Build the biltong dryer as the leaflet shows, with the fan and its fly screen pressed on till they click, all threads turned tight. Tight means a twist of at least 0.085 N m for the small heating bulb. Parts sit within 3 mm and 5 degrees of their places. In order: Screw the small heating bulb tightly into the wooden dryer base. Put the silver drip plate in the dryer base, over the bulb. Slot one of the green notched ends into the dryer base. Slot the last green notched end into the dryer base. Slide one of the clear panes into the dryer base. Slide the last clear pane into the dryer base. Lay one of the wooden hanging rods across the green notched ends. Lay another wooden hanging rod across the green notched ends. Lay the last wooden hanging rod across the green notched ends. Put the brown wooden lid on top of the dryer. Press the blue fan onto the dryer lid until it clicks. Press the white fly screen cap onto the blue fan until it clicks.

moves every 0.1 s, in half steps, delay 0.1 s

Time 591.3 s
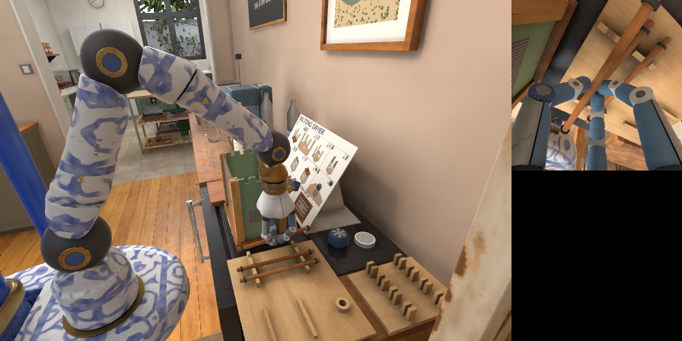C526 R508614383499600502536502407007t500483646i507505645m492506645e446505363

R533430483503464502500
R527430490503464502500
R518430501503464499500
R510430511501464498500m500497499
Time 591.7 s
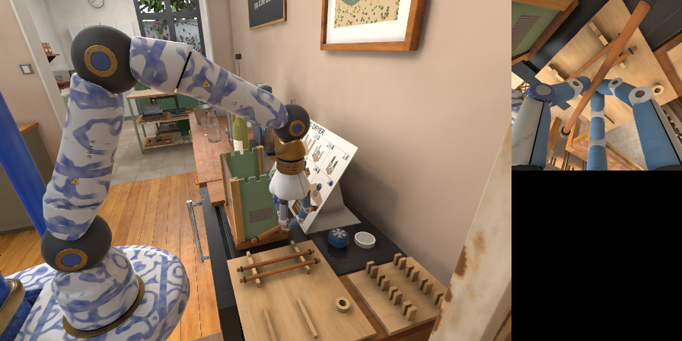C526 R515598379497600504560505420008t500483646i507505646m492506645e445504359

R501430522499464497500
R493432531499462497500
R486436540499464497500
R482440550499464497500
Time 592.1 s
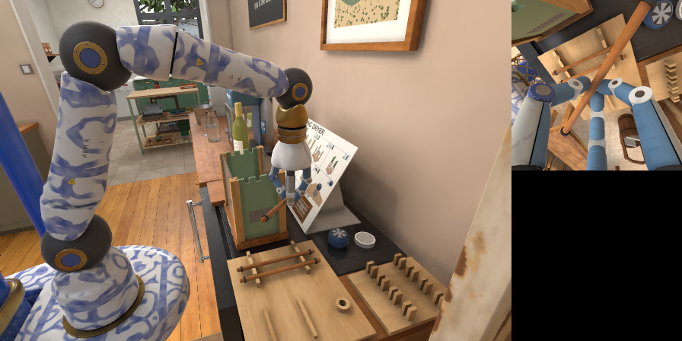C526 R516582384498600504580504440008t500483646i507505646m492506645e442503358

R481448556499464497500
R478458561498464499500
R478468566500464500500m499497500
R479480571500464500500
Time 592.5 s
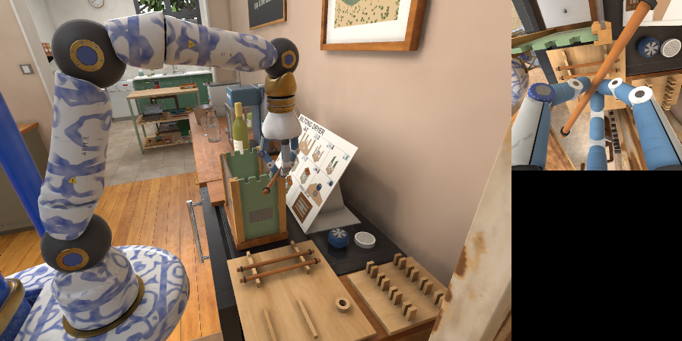C526 R512570395499600502593501464008t500483646i507505646m492506645e439502360

R477492575500464500500
R476500576498464499500
R473506577498464499500
R470514575500464500500
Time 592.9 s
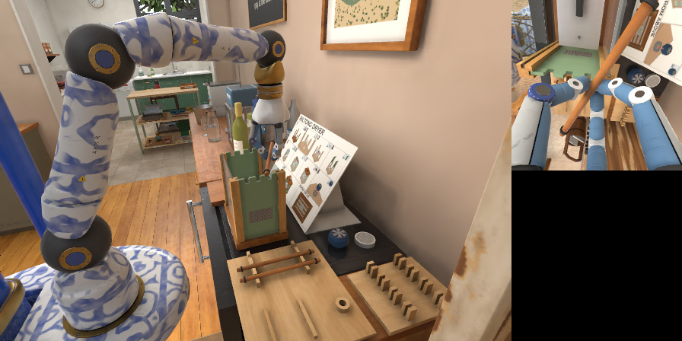C526 R508567409499600502599501487008t500483646i507505646m491505645e441503364

R472522567500466500500
R474530559500468500500
R481534544501474498500
R487530527501480498500
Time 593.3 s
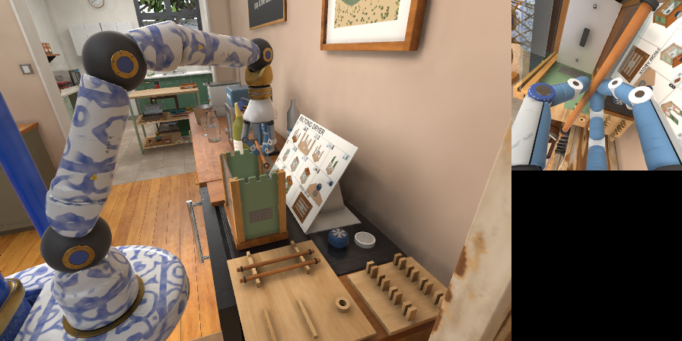C526 R501571426499600500599501517008t500483646i507505646m491505645e443506370

R493518512
hold
hold
hold
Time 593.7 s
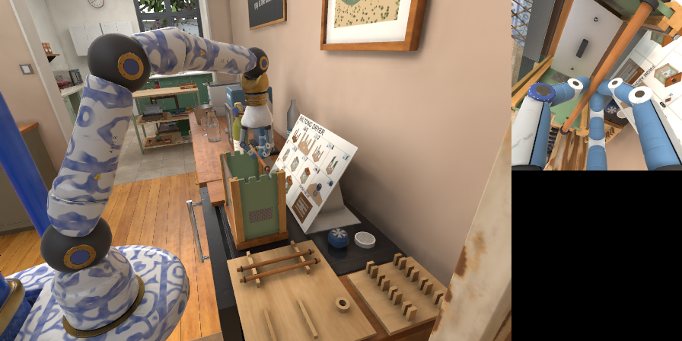C526 R499575430500600500597500525008t500483646i507505646m491505645e443506372

hold
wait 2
R502510501500498500500
R503518502
R503520502
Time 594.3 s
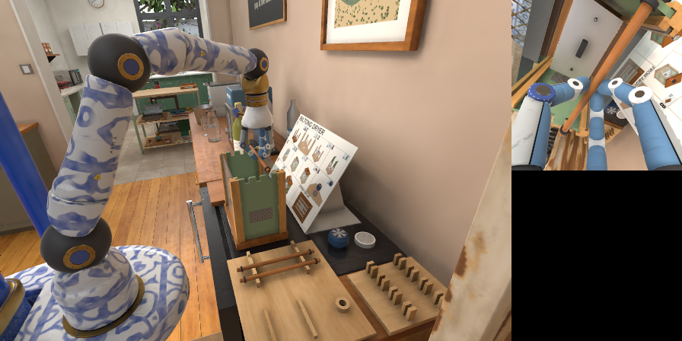C526 R499576430500600500597500526008t500483646i507505646m491505645e443506372

R502520501
R500522500
R500522500
hold
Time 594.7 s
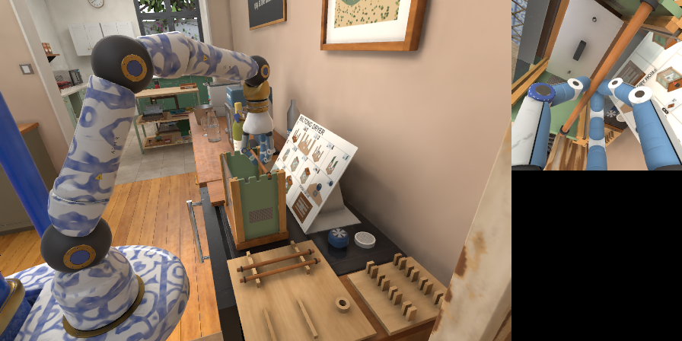C526 R500579430500600500597500526008t500483646i507505646m491505645e444507372

hold
hold
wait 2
Rt500503499i500498499m500498500
Rt500499500i499500500m501500500
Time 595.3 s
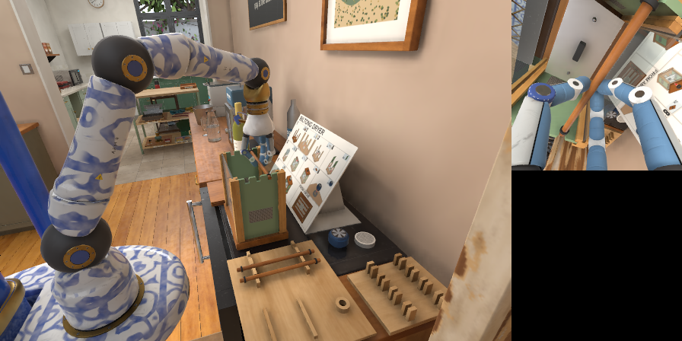C526 R500581430500600500597500526008t500483646i507505646m491505645e444507372

Ri501500500m499501500
Rt500499500i502501500m498501500
Rt500498500i503501500m497501500
Rt500497500i503501500m497501500
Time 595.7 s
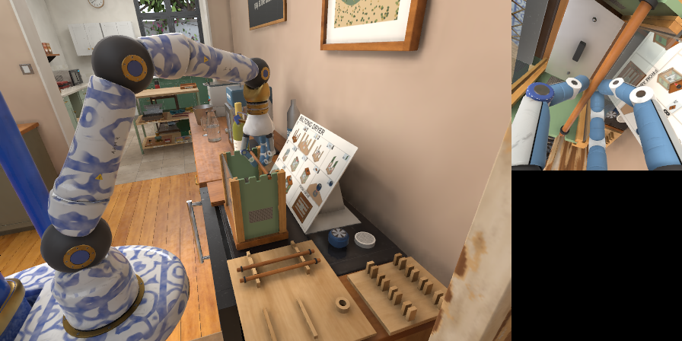C526 R500581430500600500597500526011t500481647i508506646m490506645e444507372

Ri503501500m497502500
Rt500499500i507503501m495503501
Rt500501500m495502501
Rm496502501
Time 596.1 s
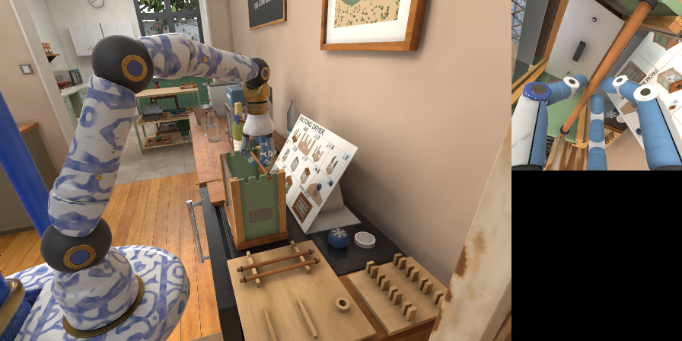C526 R500581430500600500597500526020t500479647i513508646m486509646e444507372

hold
Ri501501500
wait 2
R499480497t500499500i502501500m499501500
R500458496498502499500
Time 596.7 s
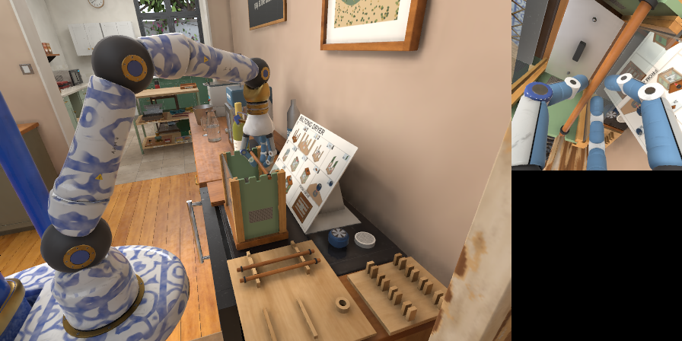C526 R500581430500600500597500526023t500480647i517510647m483510646e444507372

R504458481499512497500
R509468466502522497500m499500500
R512470452503530495500
R513468443502534492500
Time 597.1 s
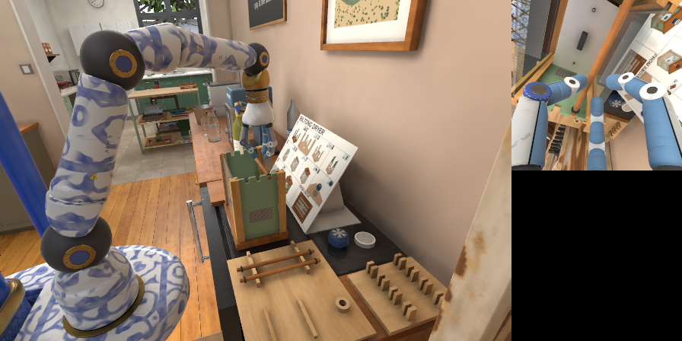C526 R501571425502600501599498515026t500479647i518511647m482511646e442505370

R513472443504536493500
R514478441504538493500
R518486438504538493500
R518494438504538493500
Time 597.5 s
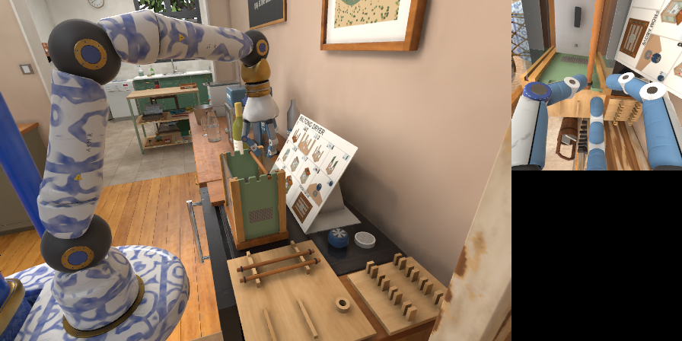C526 R504566412508600503599492487026t500479647i518511647m482510646e435501363

R517508440506536494500
R516522442506536494500
R515536444507536492500
R513544447509536493500
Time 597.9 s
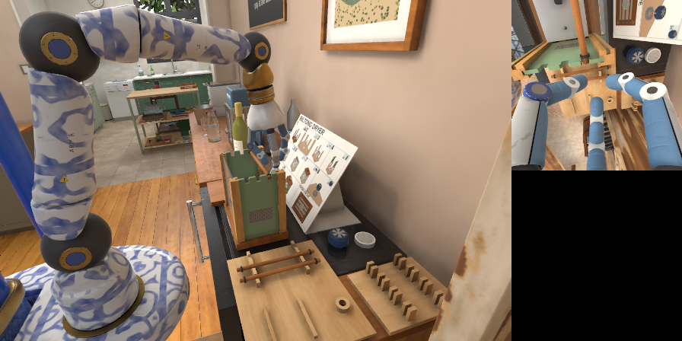C526 R508568400514599504591489460026t500479647i518511647m482510646e430499358

R511550451509536493500
R509554454509536493500
R505554459510536494500
R504556465510536494500
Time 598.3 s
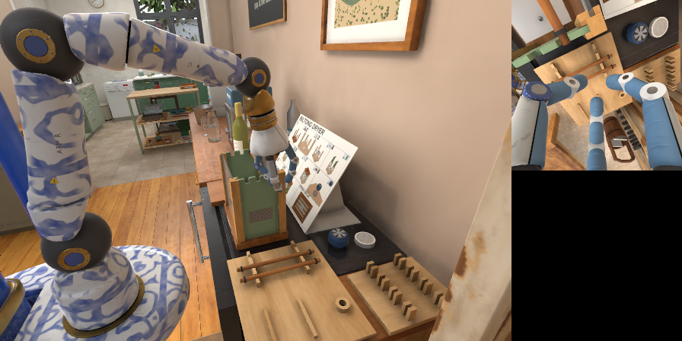C526 R511579389520598507576489436026t500479647i518511647m482510646e426498354

R504560470510536494500
R503562476510536494500
R499564481512536495500
R499568486512536495500
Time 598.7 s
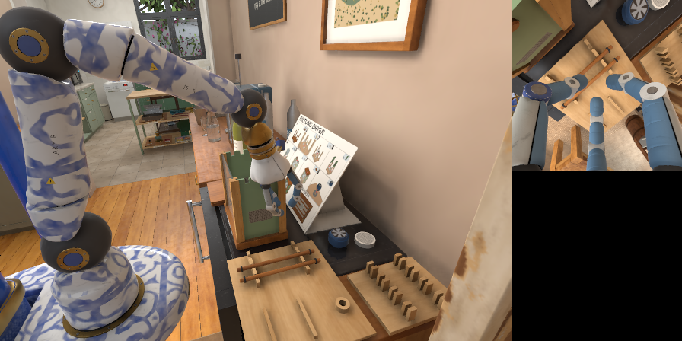C526 R511591383526596508555492417026t500479647i518511647m482510646e426498353

R498568492512534495500
R496564495512532495500
R497552498509526496500
R497538498508518498500
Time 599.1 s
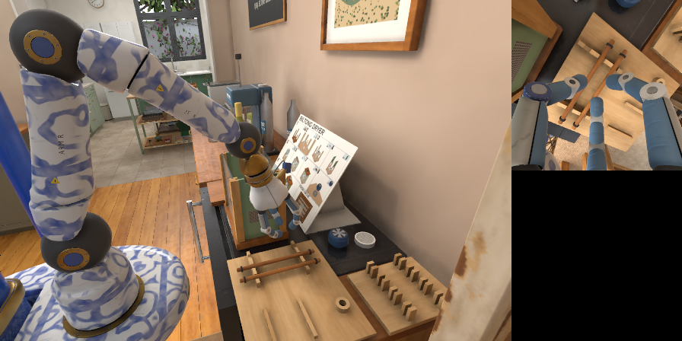C526 R511605382531595509532499405026t500479647i518511647m482510646e429499355

R498522499
R500508500501502498500
R500502500
R500502500500500500500
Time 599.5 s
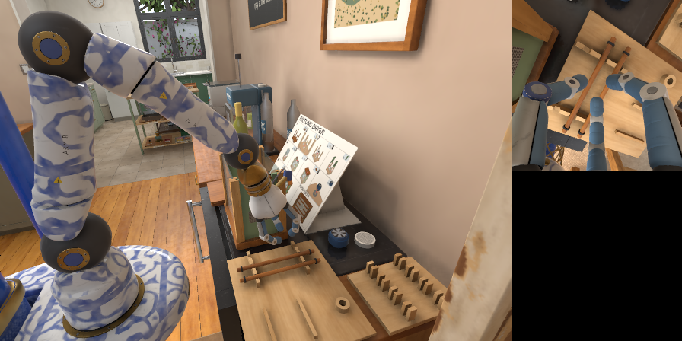C526 R511609382533594510527501404026t500479647i518511647m482510646e431499356

hold
hold
R498512496498500508500
R494522494496500514500
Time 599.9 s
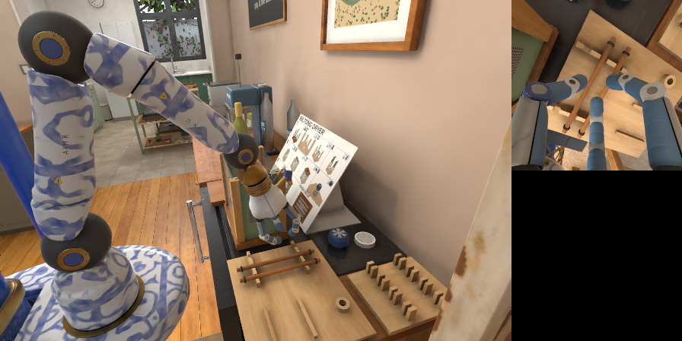C526 R511609381532594510527501404026t500479647i518511647m482510646e431499356

R493532491495500520500
R490540489492500525500
R492542490490500529500
R492544490491500527500
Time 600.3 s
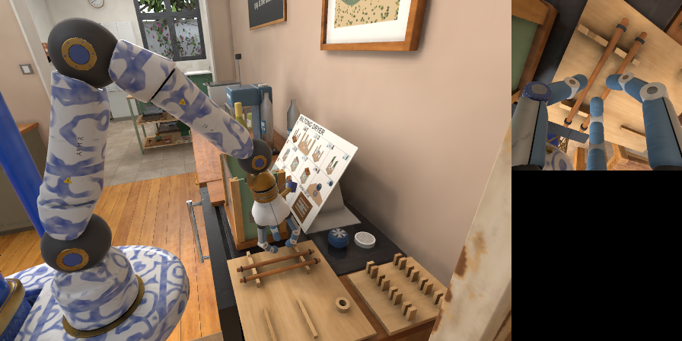C526 R508616379516599505526501404026t500479647i518511647m482510646e439502358

R492542490494502522500
R494540494495502516500t500503500i498498500m502499500
R498540496497500510500t500506500i496497500m504498500
R498536499i496497500
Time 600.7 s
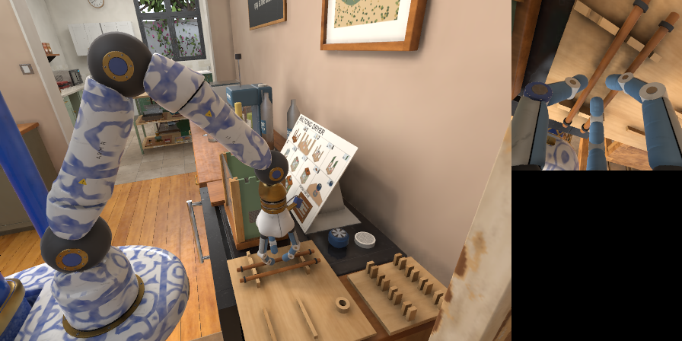C526 R507625378501600500526500403024t500480647i518510647m483510646e449506362

R498522499t500506500i495498500m504498500
Ri495498500m504498500
Rt500500499i495497500m504497500
Ri500499500m504497500
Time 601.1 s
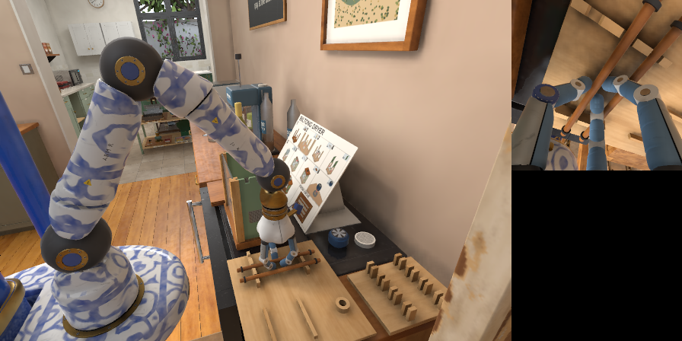C526 R506628378500600500526500403014t500485648i513508647m487508647e452508363

Rt500500499m505497500
Rm505497499
Ri497498499m502498499
Rt500505498i493496497m504496497
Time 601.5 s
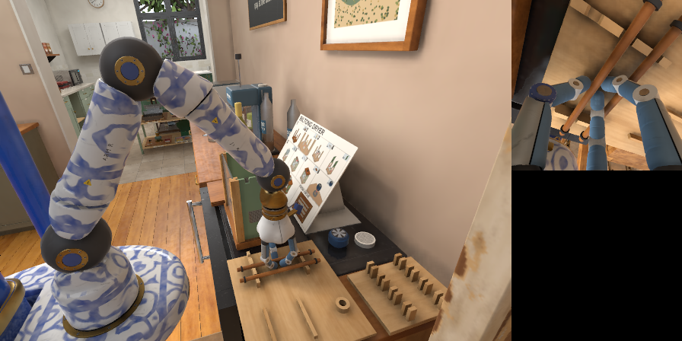C526 R506628378500600500526500403012t500483647i513507647m491506647e452508363

Rt500507497i492495496m505496496
Ri495496497m504496497
Ri498497499m503496498
Ri496497498m504496498
